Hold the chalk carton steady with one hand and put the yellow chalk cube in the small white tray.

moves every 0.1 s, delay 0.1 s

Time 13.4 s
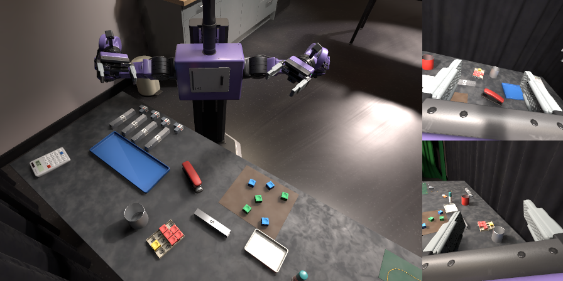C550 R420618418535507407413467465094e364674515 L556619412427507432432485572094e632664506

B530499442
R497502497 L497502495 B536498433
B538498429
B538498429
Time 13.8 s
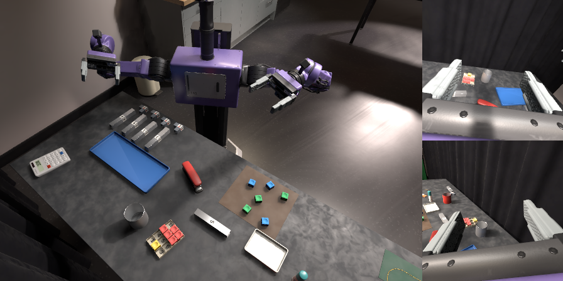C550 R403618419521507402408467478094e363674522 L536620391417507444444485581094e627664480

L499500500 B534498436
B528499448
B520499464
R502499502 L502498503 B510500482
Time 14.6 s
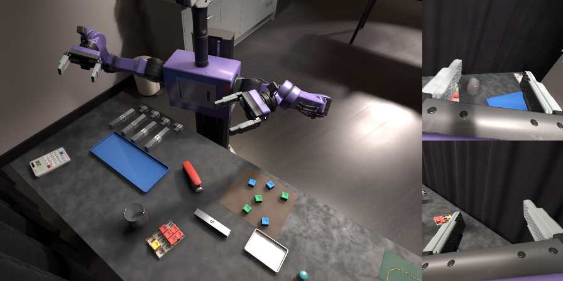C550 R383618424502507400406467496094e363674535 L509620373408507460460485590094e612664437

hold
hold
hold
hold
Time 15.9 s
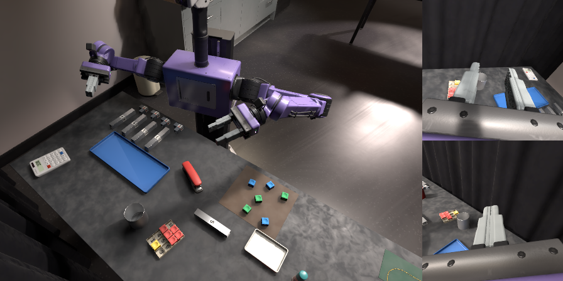C550 R395630410503515401405471492000e360666528 L500631363411517458455486588043e609659432

R547545452509498496500 L467545465505495488500
R546545452509499496500 L468545464505495488500
R546545452509499496500 L468545464504495489500
R546545453509499496500 L468545465504495489500
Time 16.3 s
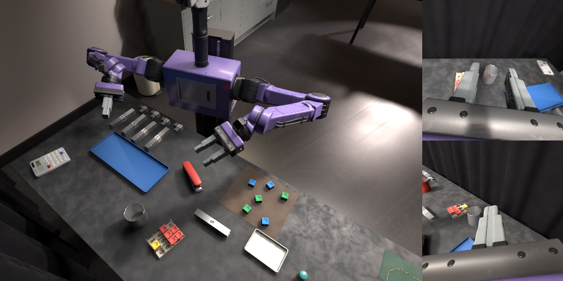C550 R409644396506525403404476488000e359654514 L490645353416530455450487585043e603652423

R547545453510498496500 L468545465504495489500
R546544453510498495500e517481431 L468545465504496488500
R546544453509498495500 L468545465504496488500
R546545453509499495500 L468545465505495488500
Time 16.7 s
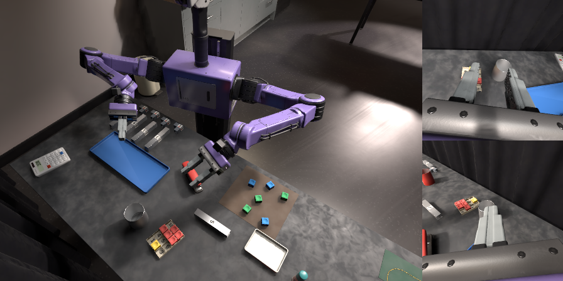C550 R423658381509534406403481484000e362644494 L481658342422541453444489582043e592647414

R546545452509499496500 L468545466504495488500
R546545452509499496500 L468545466505495489500
R546545452509499496500 L469545466504495489500
R545545453509498496500 L469545466504495489500
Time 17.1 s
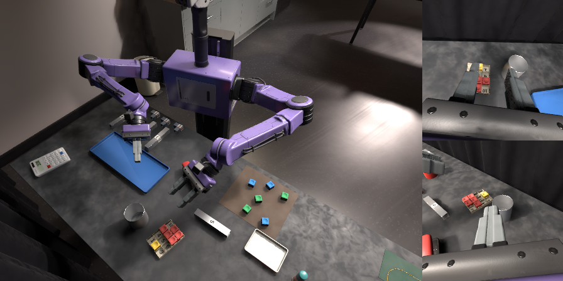C550 R437671367511543410402488482000e370642474 L471672331430553452440492579043e578643405

R544546453509498496500 L469546467504495488500
R543546453509498495500 L470546468504495488500
R542547454509499495500 L471545470504495489500
R538547455508499496500 L474544473504496490500
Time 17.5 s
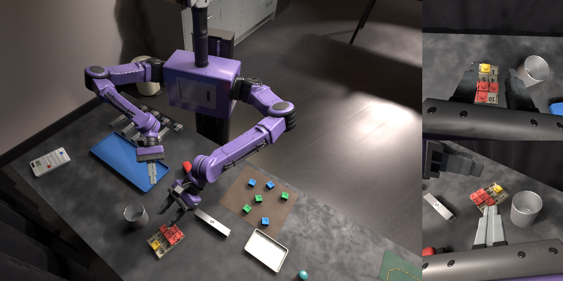C550 R451685352515551415402494479000e382646456 L461686321440564452435496576043e561644399

R529543462506499497500 L479539479503497493500
R519537470504499498500 L485531485
R510525482 L491520492500498498500
R504513491
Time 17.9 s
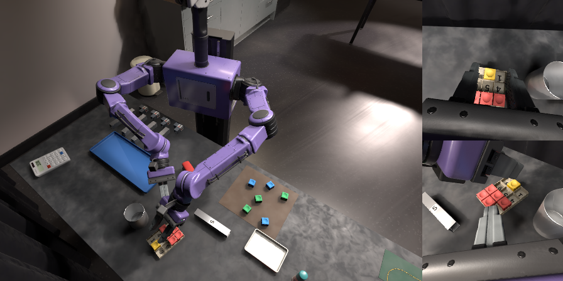C550 R461699340518557420402499478000e394653445 L454699314447570453433499574043e546650395

hold
hold
hold
R501507496 L498504499
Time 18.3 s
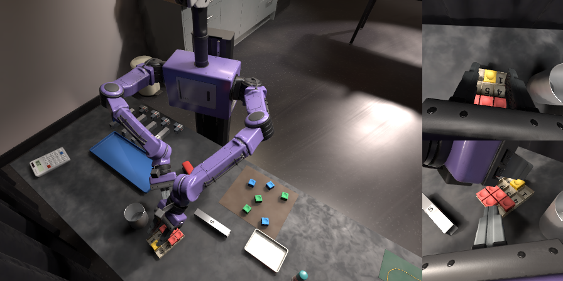C550 R462703338518557420403500478000e397656443 L453701313448571452432500573043e544651395

R502514493 L497508498
R503522489 L494514496500501500500
R503525487 L493517493
R504524487500501499500 L492517493
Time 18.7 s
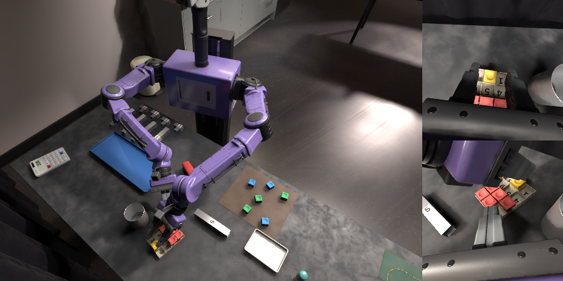C550 R462706336518557420403500478000e398658442 L453703312448571452432500573043e543652395

R503520489 L493515494
R502513493 L495510496500500500500
R501507497500500500500
hold
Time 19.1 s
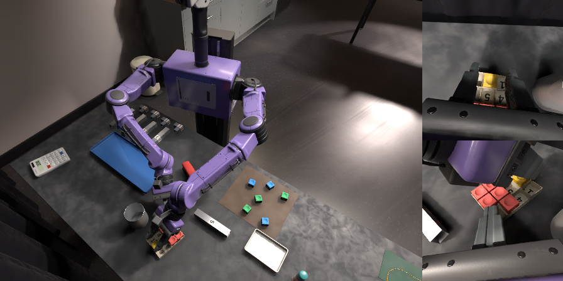C550 R463713332518557420402501478000e402663440 L450708310448571452432500574043e539657394

hold
R500500500
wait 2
R500501500 L500505500
R500503501 L500510500500499500500
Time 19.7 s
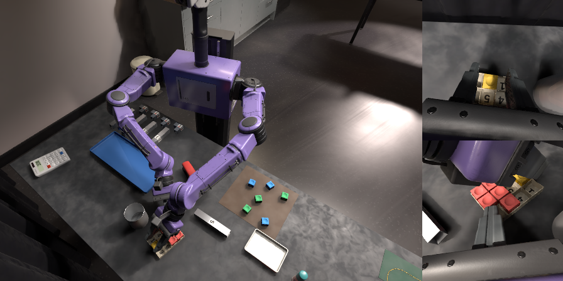C550 R463713332518558420402500478000e402663440 L450709310448571452432500574043e538657394

R500504501 L500514500
R500505501 L500515500
L500511500
L500507500
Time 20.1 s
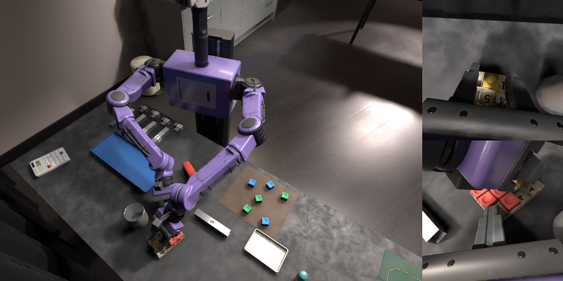C550 R463714332518557420402500478000e402663440 L450712310448571452432500573043e538658394

hold
hold
hold
hold
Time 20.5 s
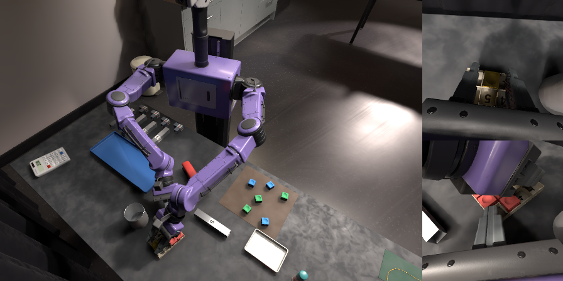C550 R463714332518557420402500478000e402663440 L450714310448571452432500573043e538659394

L500500499500499500477
hold
hold
L499500500
L499496500
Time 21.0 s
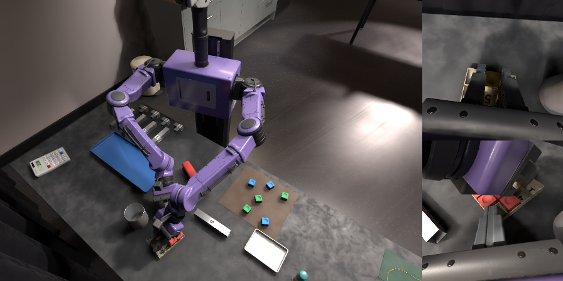C550 R463714332518557420402500478000e402664440 L450714310449571451431500573024e538659394

L499489500500500500494
L504478500
L511468500
L526464499500497500500
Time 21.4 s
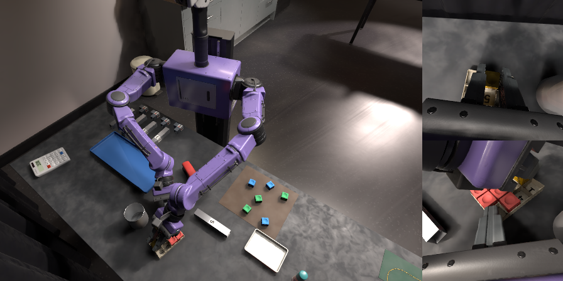C550 R463714332518557420402500478000e402664440 L450710310449571451431500572024e538658394

L544468497501491500500
L559476496501486500500
L569485496501483500500
L574492496501481499500
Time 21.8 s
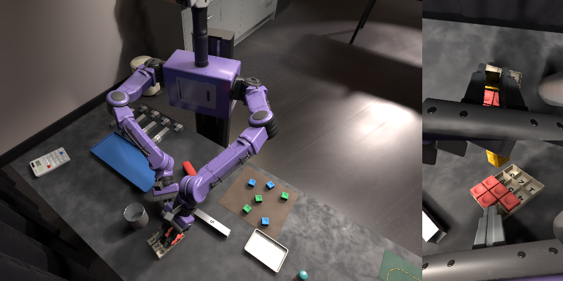C550 R463714332518557420402500478000e402664440 L466700309454570446423500564024e551648396

L576496497500480499500
L576498496500480499500
L577500497500480500500
L577501496501480500500
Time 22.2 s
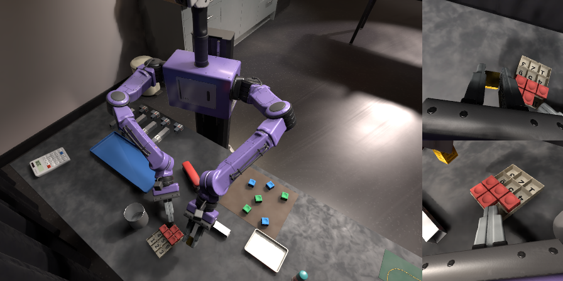C550 R463714332518557420402500478000e402664440 L486699308465571438413500550024e562644399

L577502497501480500500e537491518
L577503497501480500500
L577504497501479499500
L577505497500479499500
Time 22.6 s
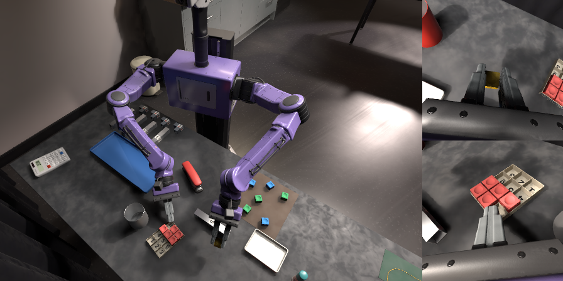C550 R463714332518557420402500478000e402664440 L509699308478571433405499531024e574641404

L577506497500479499500
L576509497500480500500
L574514498500481500500
L565517498500484500500
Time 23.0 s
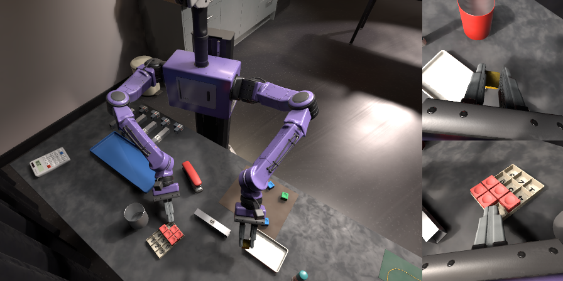C550 R463714332518557420402500478000e402664440 L532701307492571430401500510024e584641410

L552519499500489499500
L536516499
hold
hold
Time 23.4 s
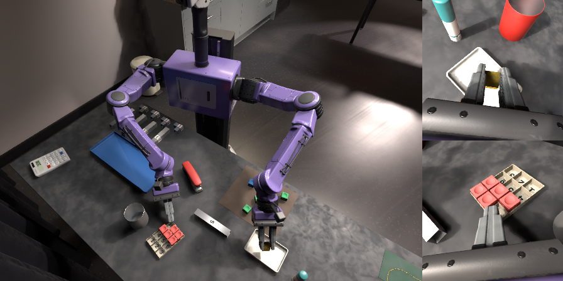C550 R463714332518557420402500478000e402664440 L548706306501571429400500499024e590644413

hold
hold
hold
L500508500
L500516500
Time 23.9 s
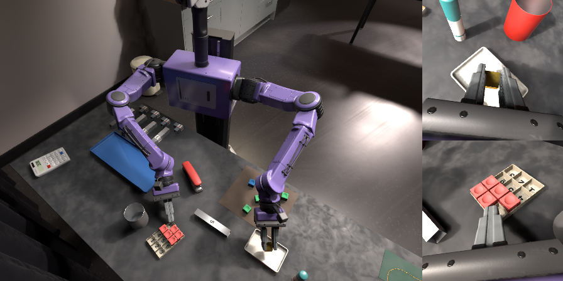C550 R463714332518557420402500478000e402664440 L549707306501571429400500498024e591645414

L500520500
L500519500
L500512500
L500507500
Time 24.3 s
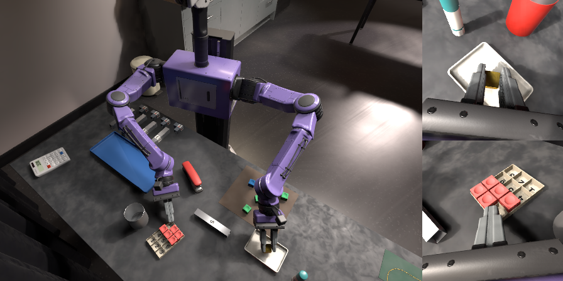C550 R463714332518557420402500478000e402664440 L549712306501571429400500498024e591647413

hold
hold
hold
L499500500500500500526
hold
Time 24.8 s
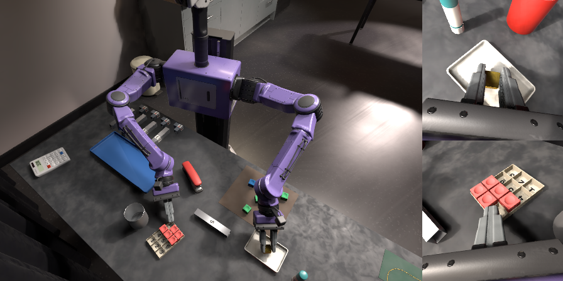C550 R463714332518557420402500478000e402664440 L549713306501571429400500498024e591647412

hold
hold
R500502501 L500499500
R499495504 L500492502
R499485508 L500482507
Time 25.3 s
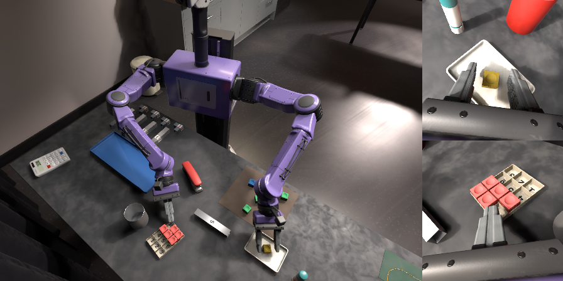C550 R463714332518557420402500478000e402664440 L549713307501571429400500498050e591647412

R497469515 L500467515
R495454522 L500455523
R493447530 L500448531
R493447534 L499448534
